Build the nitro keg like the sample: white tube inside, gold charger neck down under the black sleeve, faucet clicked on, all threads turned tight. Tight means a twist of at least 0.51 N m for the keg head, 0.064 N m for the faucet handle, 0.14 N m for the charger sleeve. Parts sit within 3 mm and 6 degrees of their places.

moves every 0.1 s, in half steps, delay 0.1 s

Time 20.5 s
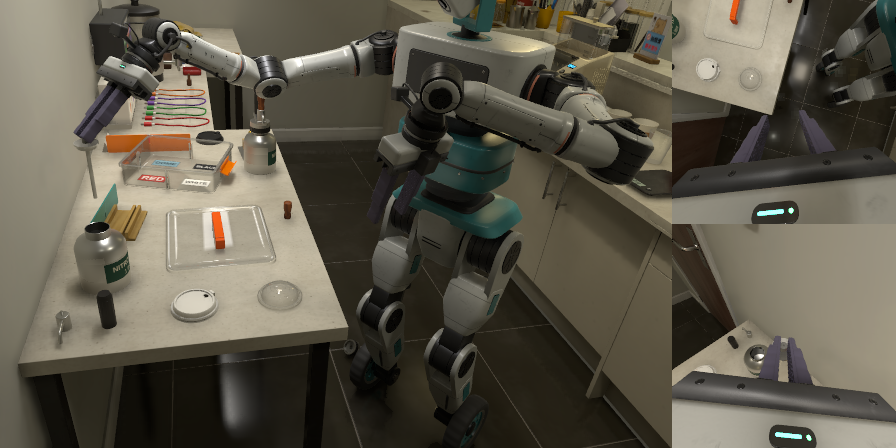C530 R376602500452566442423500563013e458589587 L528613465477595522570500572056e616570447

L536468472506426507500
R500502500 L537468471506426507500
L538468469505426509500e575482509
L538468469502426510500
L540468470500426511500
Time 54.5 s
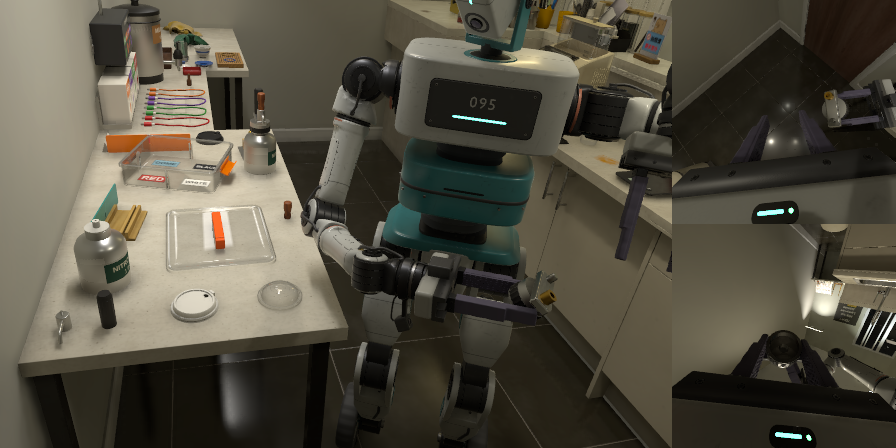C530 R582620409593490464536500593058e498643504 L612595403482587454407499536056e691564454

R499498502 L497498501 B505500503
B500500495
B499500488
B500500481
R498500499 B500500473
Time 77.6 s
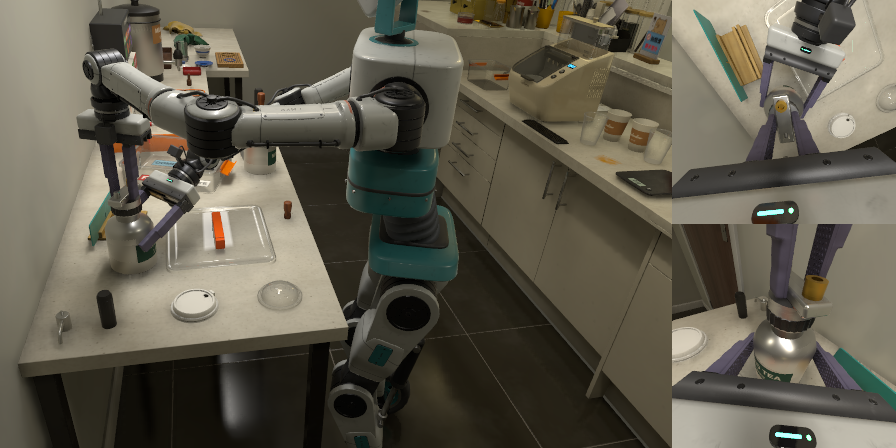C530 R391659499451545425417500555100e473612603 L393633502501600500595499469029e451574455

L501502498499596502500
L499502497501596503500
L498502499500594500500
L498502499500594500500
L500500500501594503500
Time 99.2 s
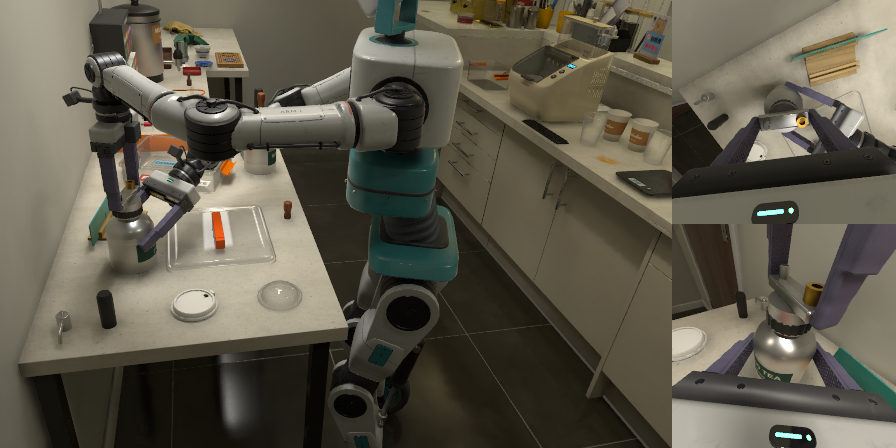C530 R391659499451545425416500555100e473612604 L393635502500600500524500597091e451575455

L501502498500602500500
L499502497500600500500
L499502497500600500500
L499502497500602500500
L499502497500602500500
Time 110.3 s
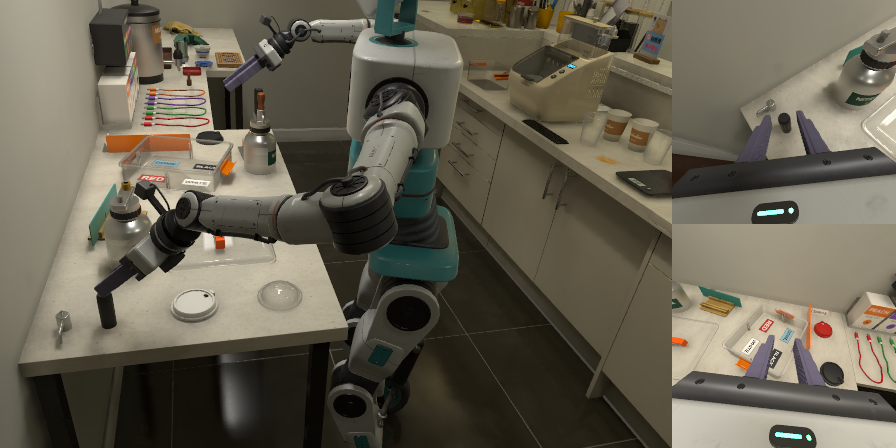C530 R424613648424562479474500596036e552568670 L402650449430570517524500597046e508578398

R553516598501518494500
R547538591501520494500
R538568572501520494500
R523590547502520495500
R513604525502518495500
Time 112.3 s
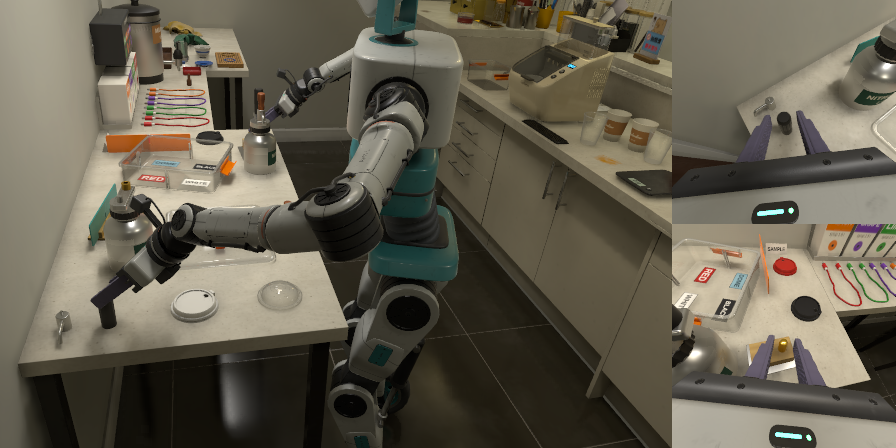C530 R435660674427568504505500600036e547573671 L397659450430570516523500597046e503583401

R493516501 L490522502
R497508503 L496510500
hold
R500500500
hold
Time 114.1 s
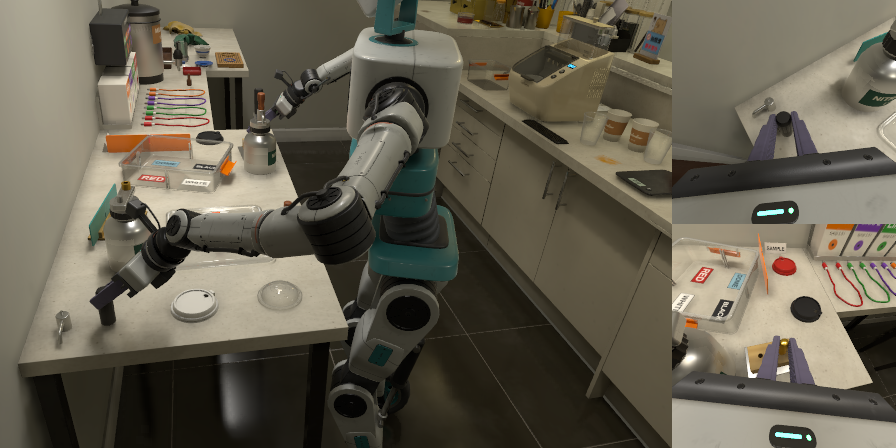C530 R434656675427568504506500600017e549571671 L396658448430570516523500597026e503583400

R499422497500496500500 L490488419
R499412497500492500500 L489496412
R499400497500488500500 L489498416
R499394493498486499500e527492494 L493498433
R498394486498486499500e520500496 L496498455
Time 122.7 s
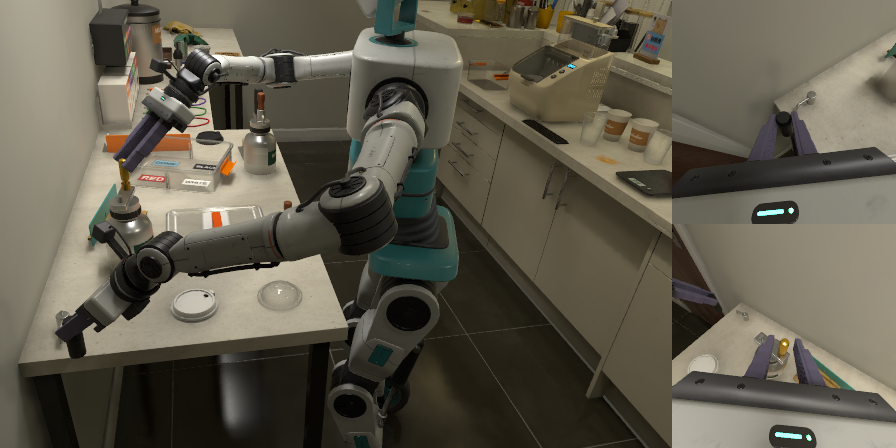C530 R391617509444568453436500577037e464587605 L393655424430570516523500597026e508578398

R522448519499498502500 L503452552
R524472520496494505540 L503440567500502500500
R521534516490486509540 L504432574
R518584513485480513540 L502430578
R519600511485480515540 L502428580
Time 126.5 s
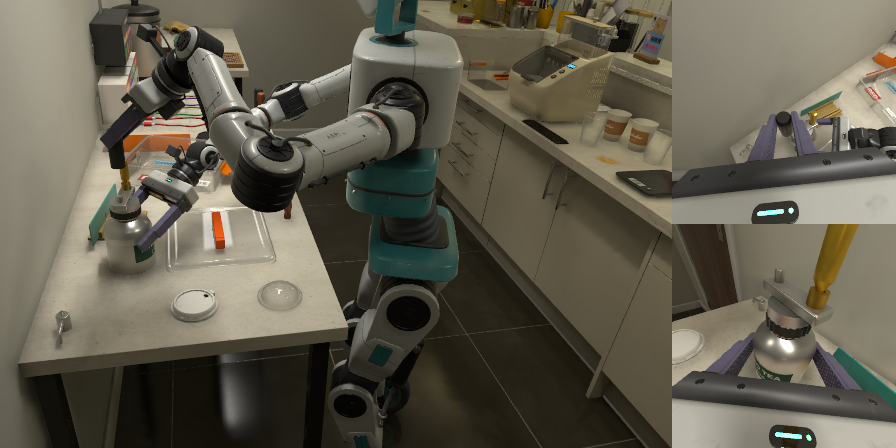C530 R390659499450545427418500557100e472609603 L396596488431570518526500597026e477573413

hold
hold
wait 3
L497502512
L493504525
L488508547
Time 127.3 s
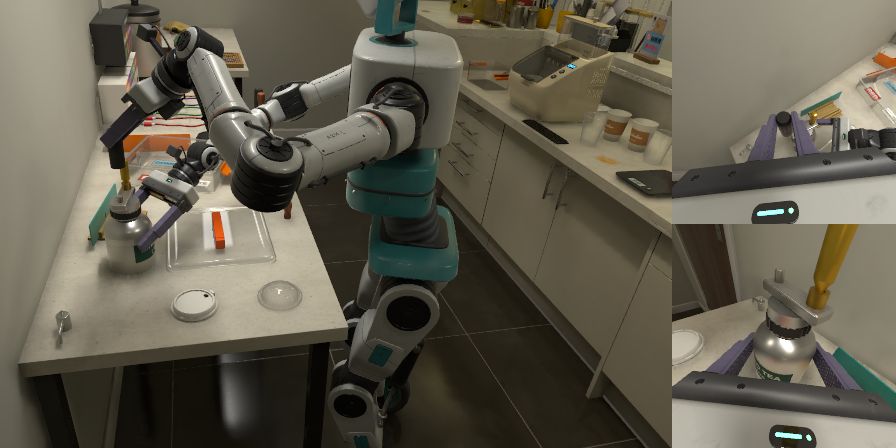C530 R390659499449545427418500557100e472609603 L395596490430569518526500597026e475573415

L484510565
L480512574e450498552
L481514572
L485524553
L492540532
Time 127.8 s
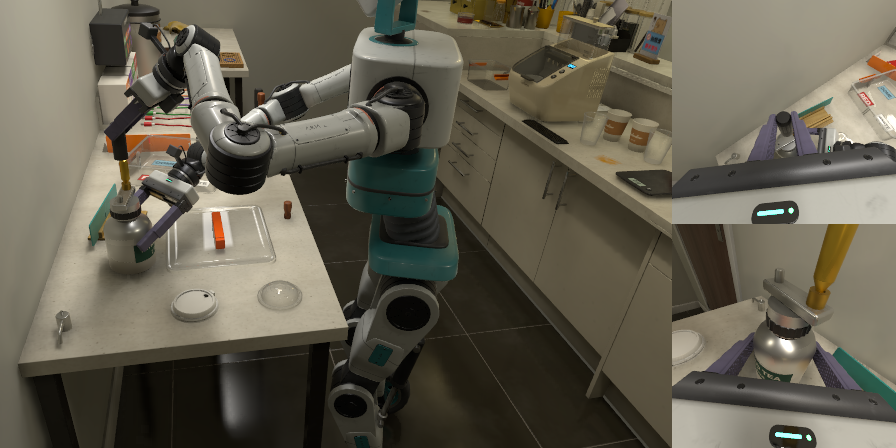C530 R390659499449545427418500557100e472609603 L391600507431570518525500597026e463574428

L497548512
L501550503
L500546500
L500538500
L500524500
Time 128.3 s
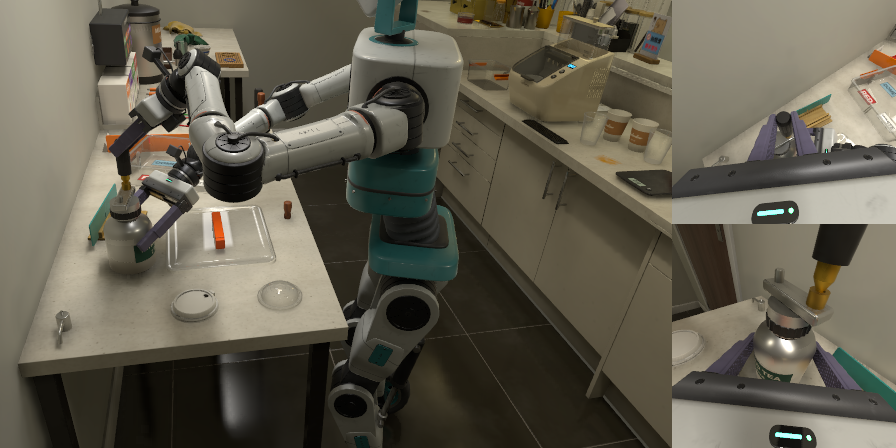C530 R390659499449545427418500557100e472609603 L390612510431570518526500597026e464580428

L500512500
L500506500
hold
hold
hold
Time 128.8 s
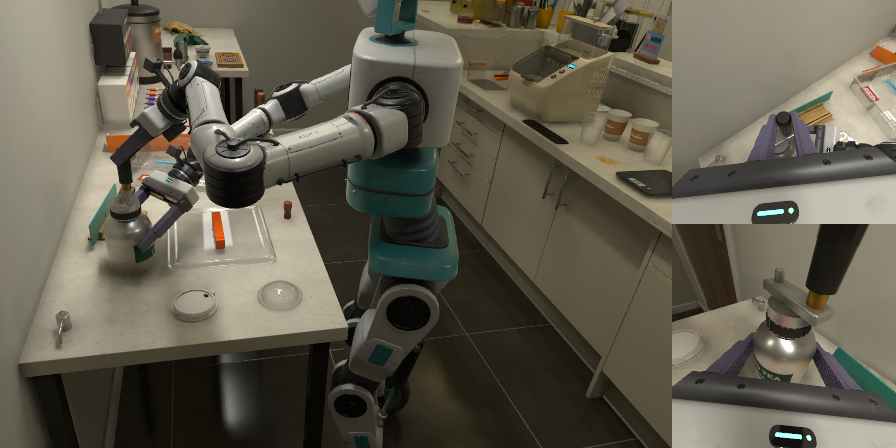C530 R390659499449545427418500557100e472609603 L390615510430570518526500597026e464581428

hold
hold
L500498500
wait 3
L499504497
L499508497
L498510499
L500508500
L500506500
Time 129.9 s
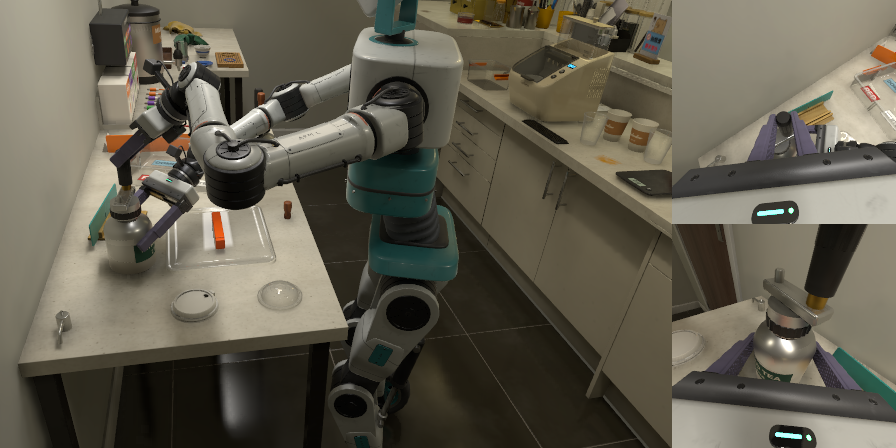C530 R390659499449545427418500557100e472609603 L390616509430569518526500597026e464582428

hold
hold
hold
hold
L502504501500502500500
L502510501500506500500
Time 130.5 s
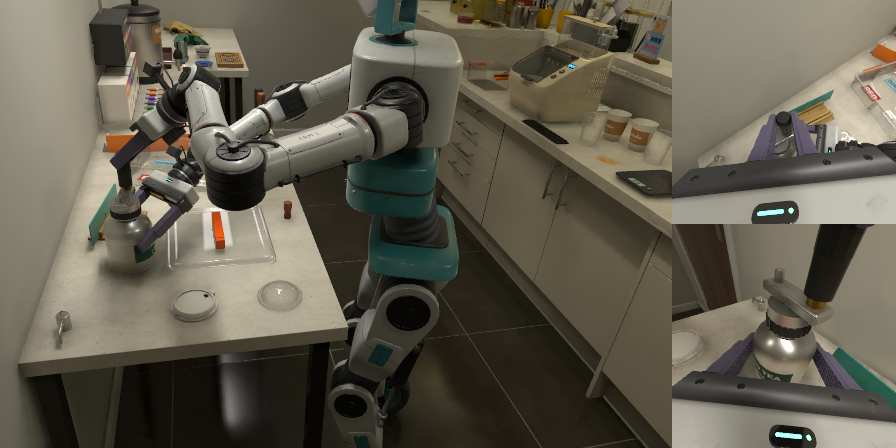C530 R390659499449545427418500557100e472609603 L390617510430569518526500597026e464582428

L502508501500516500500
R498500499 L501504503500526500500
L501504503500532500500
L501504503500534500500
L501502503500534500500e520490476
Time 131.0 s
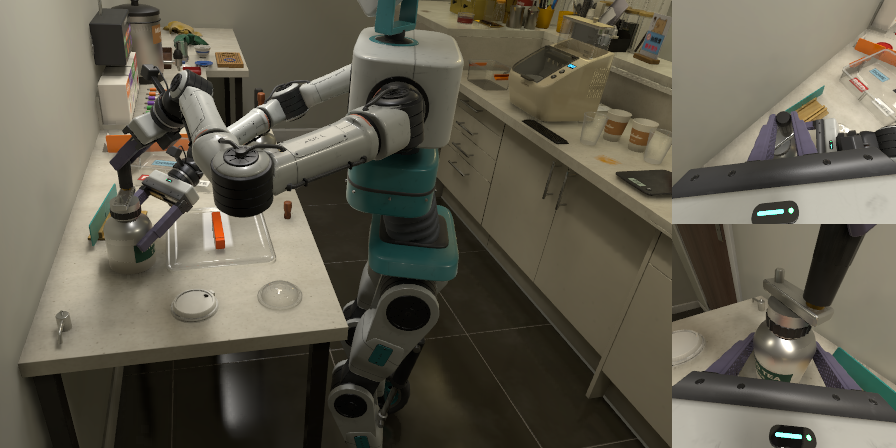C530 R390659499449546427418500557100e472609603 L390618510436569533545500589026e469582422

L504502502500534500500
L504502502500532500500
L504502502500532500500
L501502503500534500500
L501500503500532500500
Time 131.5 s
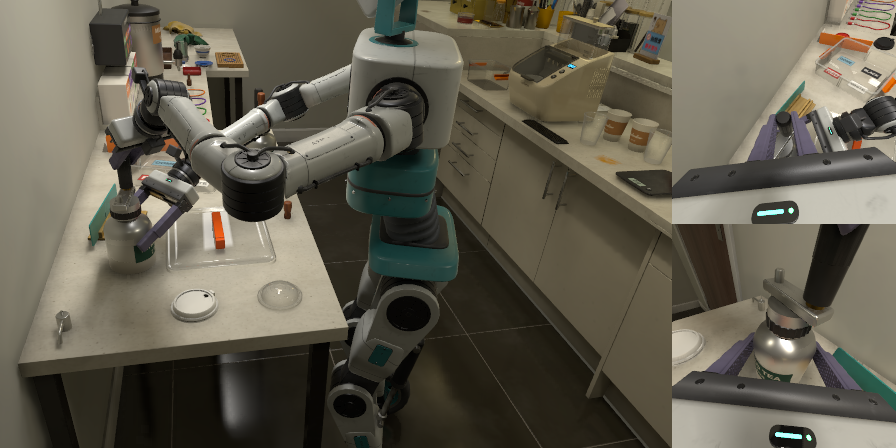C530 R390659499449546427418500557100e471609603 L390618510449569551571500571026e472581419

L502500501500524500500
L502500501500516500500
L502500501500510500500
hold
hold
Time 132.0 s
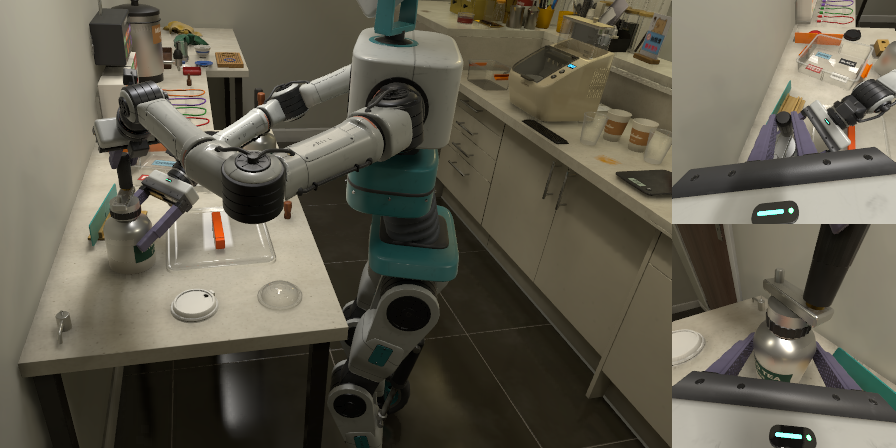C530 R390659499449546427418500557100e472609603 L390618511459569559582500557026e472581419

L502500501500500500518
hold
hold
hold
hold
hold
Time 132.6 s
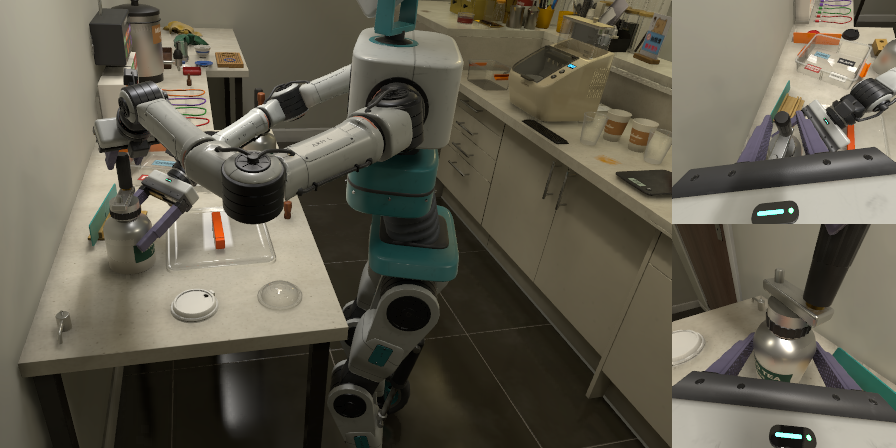C530 R390659499449546427418500557100e471609603 L391618511459569559582500557044e472581419

hold
L498500499495500496500
L498502499487500490500
L500504500480500487500
L500506500473500481500
L501506498470498480500
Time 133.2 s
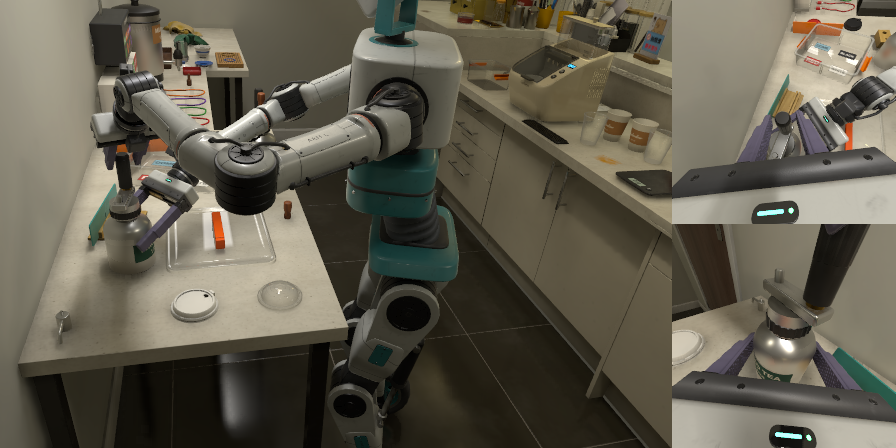C530 R390659498449546427418500557100e471609603 L391618511465579551582500557044e466578426

L501504498470498480500
L502504496471500481500
L501504498471500481500
L502504496470500480500
L502502496470500480500
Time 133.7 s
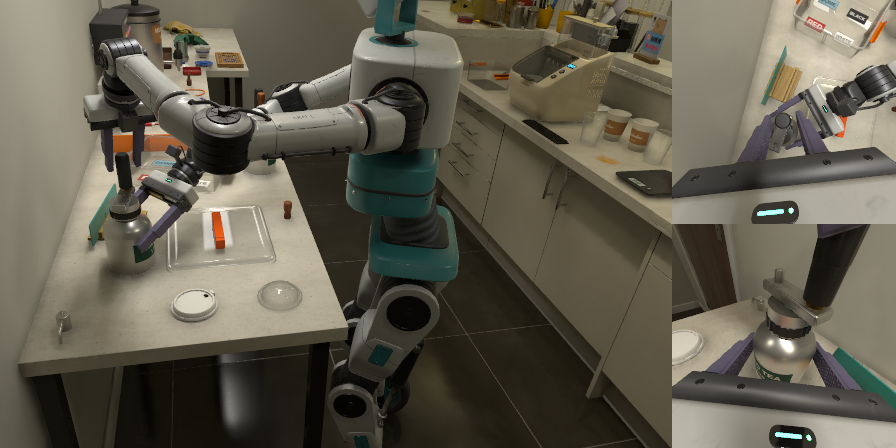C530 R390659498449546427418500557100e471609603 L391620510482595527582500558044e455569443

L502502496471500481500
L503500499471500481500
L503500499476500485500
L501500498484496491500
L499500497492472494500
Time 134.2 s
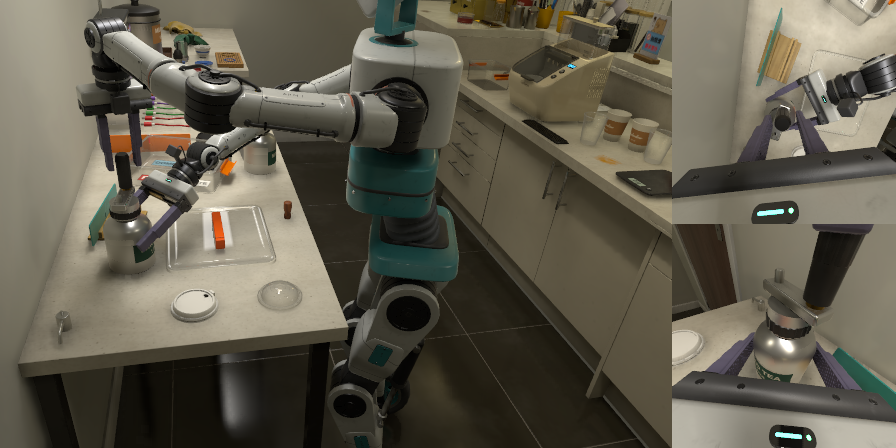C530 R390659498449546427418500557100e471609603 L392620509499600502582500558044e450564462

L498500499496446498500
L500500500500424500500
L500500500500408500500
L500500500500402500500
L500500500499402502500
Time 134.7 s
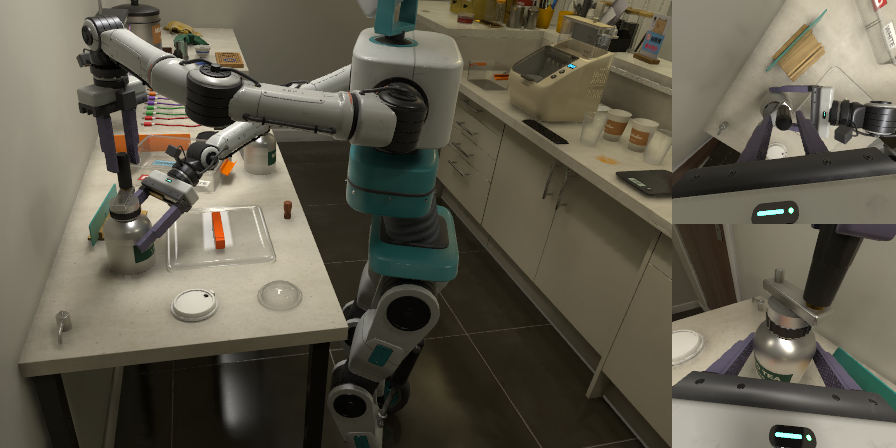C530 R390659498449546427418500557100e472609603 L391620509501600500531500595044e450564464

L500500500499402502500
L500500500500402500500
L500500500500400500500
L500500500500400500500
L500500500500402500500
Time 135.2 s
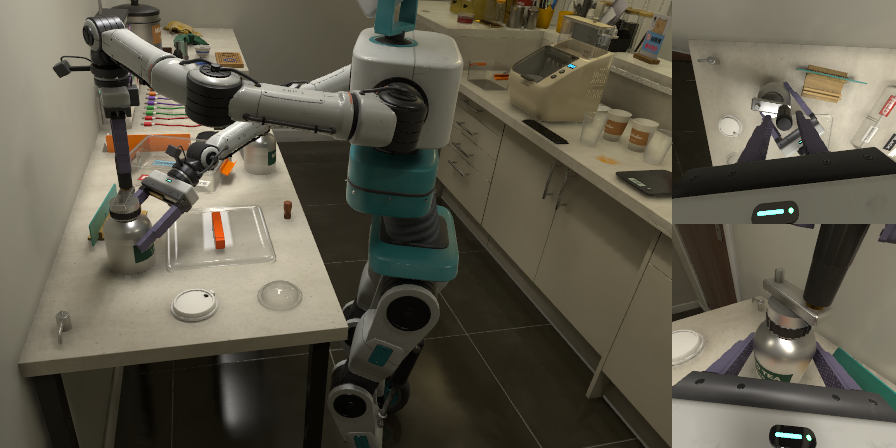C530 R390659498449546427418500557100e472609603 L392620509500600500442500581044e450564463

L500500500500402500500
L500500500500402500500
L500500500500400500500
L500500500500400500500e499494502
L500500500500404500500
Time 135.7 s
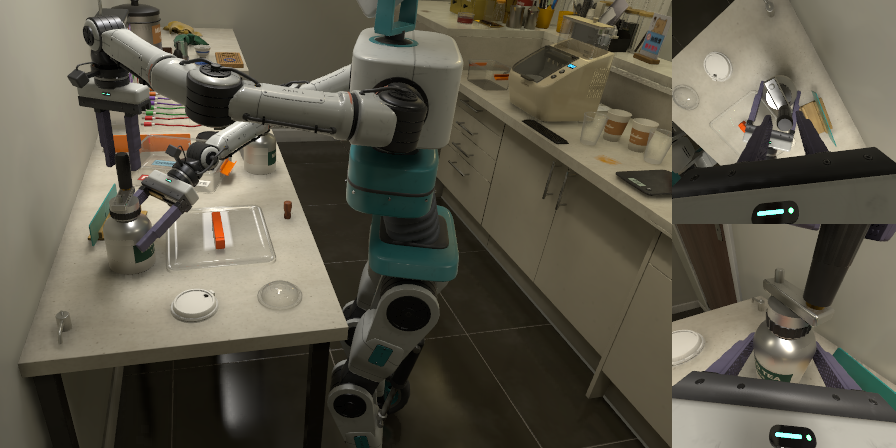C530 R390659498449546427418500557100e472609603 L391620509500600500400500501044e450563463

L501500503500416500500
L500500500500434500500
L500500500500462500500
hold
hold
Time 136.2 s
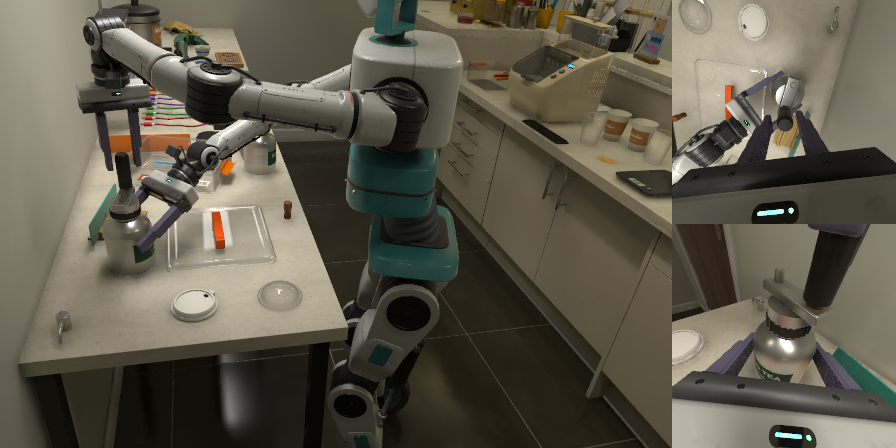C530 R390659498449546427418500557100e472609603 L391620509500600500416500445044e450563463

L500500500500500500478
hold
hold
hold
hold
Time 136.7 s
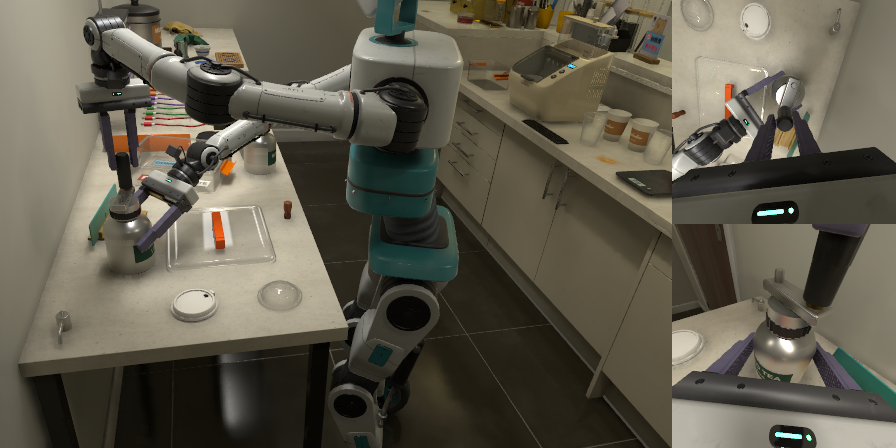C530 R390659498449545427418500557100e472609603 L391620509500600500416499445026e450563463

hold
L502500501501506498500
L502500501501530498495
L502500501501556498500
L502500501501582498500
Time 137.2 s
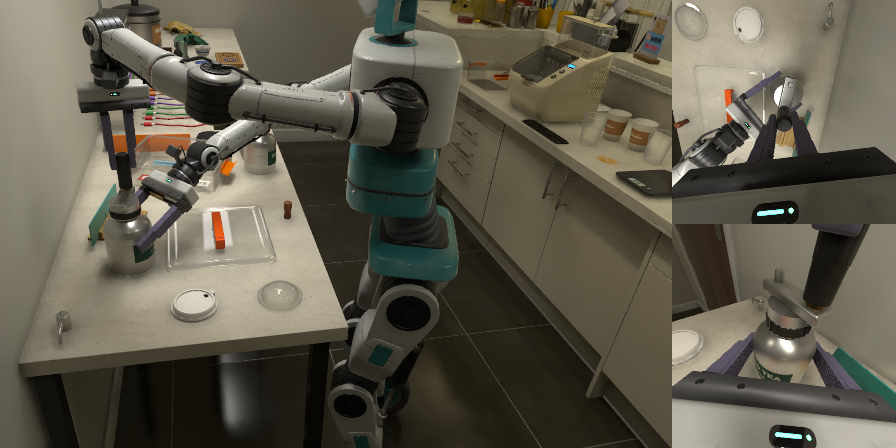C530 R390659498449546427418500557100e472609603 L391620509500600500407500464026e450563463

L502500501500600500500
L504500502500606500500
R500500500500498500500 L502500501501606498500
L502500501501606498500
L504500502501608498500
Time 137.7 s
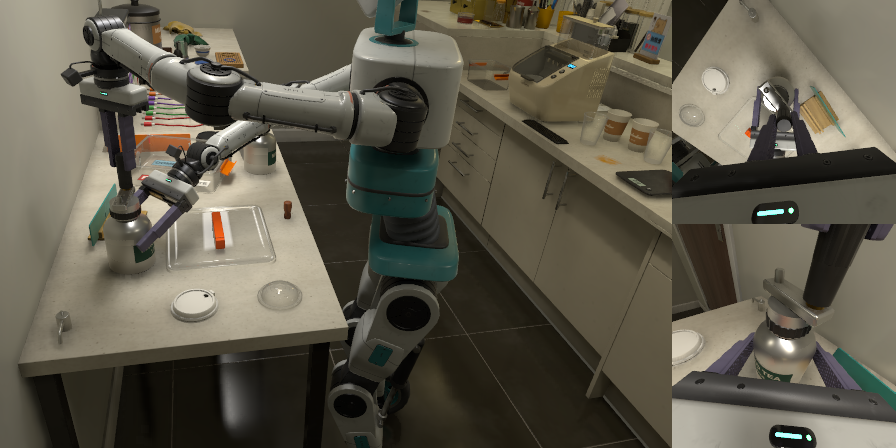C530 R390659498449545427418500557100e471609603 L391620509499600500417500556026e450563463

L504500502501608498500
R500500500500500500500 L504500502501606498500
L502500501501606498500
L502500501501608498500
L502500501501608498500
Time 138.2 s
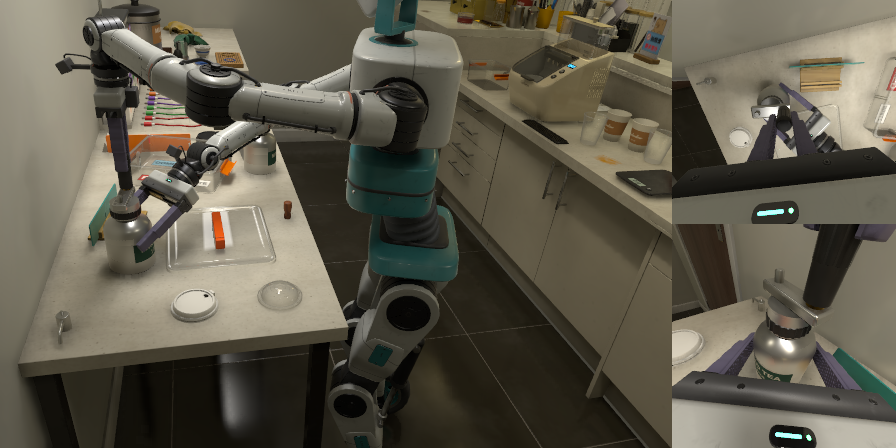C530 R390659498449545427418500557100e471609603 L391620509500600500502500600026e450564463

L504500502500608500500
L504500502500606500500
L502500501501606498500
L501500498501608498500
L503500499500608500500
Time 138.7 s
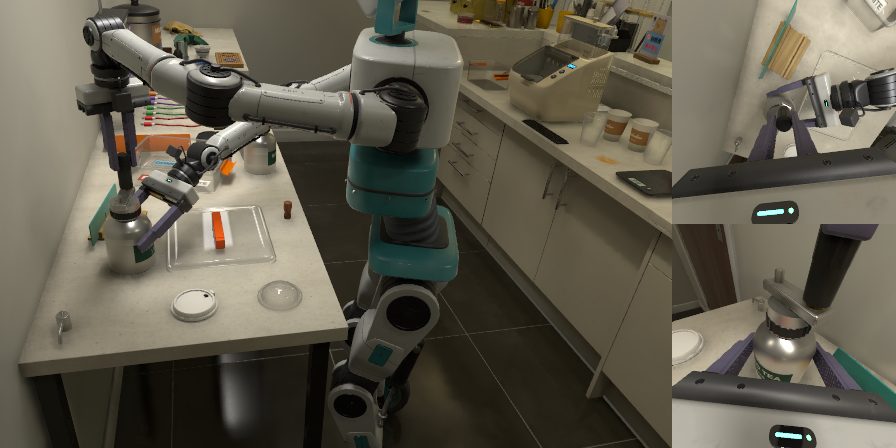C530 R390659498449546427418500557100e471609603 L391620509500600500585500552026e450564463

L503500499500606500500
L502500501501606498500
L500500500501606498500
L502500501500608500500
L502500501500606500500
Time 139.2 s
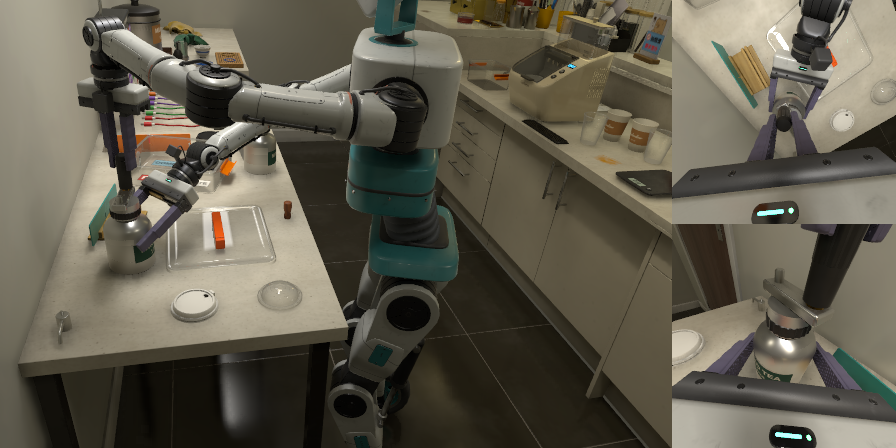C530 R390659498449545427418500557100e471609603 L391620509500600500590500456026e450564463

L502500501500606500500
L500500500501606498500
L500500500501606498500
L502500501500606500500
L502500501500602500500
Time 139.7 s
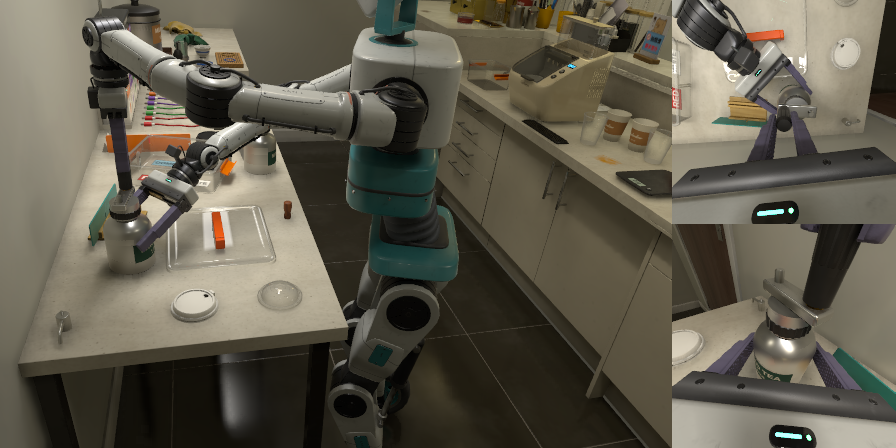C530 R390659498449545427418500557100e471609603 L391620509500600500512500401026e450564463

L502500501500590500500
L500500500501572498500
L502500501501542498500
hold
hold
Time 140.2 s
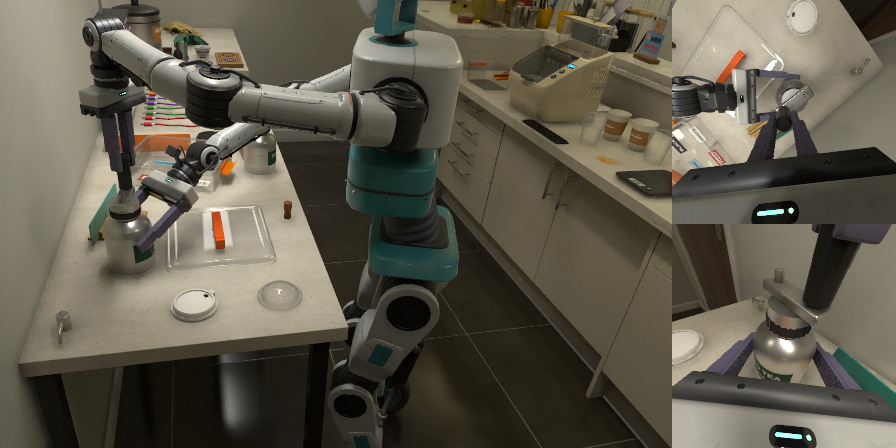C530 R390659498449545427418500557100e471609603 L391620509500600500460500408026e450564463

hold
L502500501501500498512
hold
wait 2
L500500500500498500500
hold
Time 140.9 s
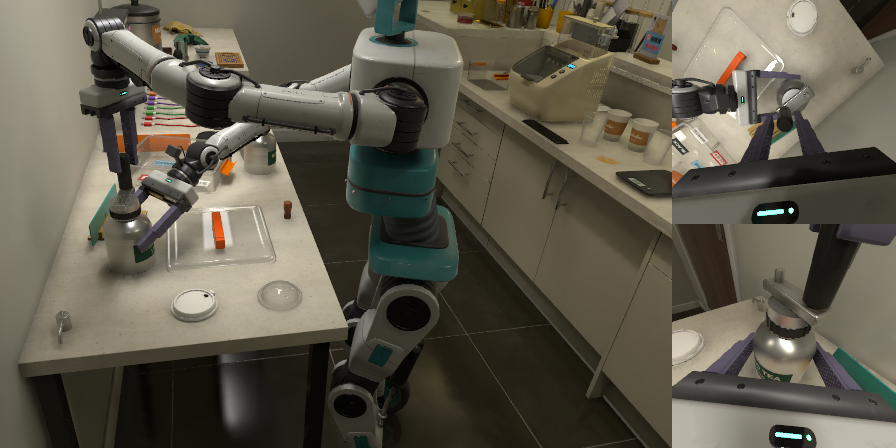C530 R390659498449546427418500557100e471609603 L392620509500600500460500408038e450564463

L500500500500494500500
L500500500500472500500
L500500500500446500500
L500500500500422500500
L500500500500406500500
